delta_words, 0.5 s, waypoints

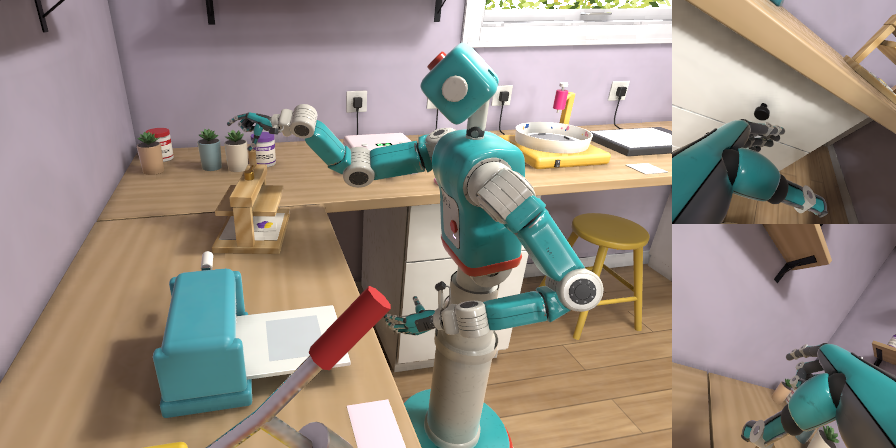R -232 321 1100, -73 68 -2, -63 -67 38, 47, tips 10 -8 80, 10 70 80, 4 28 49, -7 27 43, -15 26 39. L 145 633 834, -38 19 90, 83 -36 43, 63, tips 10 8 81, 14 -69 82, 3 -70 83, -8 -70 80, -19 -69 68. Camera 1360, 0 45 89, 100 0 0

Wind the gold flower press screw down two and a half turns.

R left 45 down 14 away 12 tipaway 8 ccw 8 tipleft 1 close 1t500500500i500500500m500500500r500500500l500500499 L near 1 tipaway 0
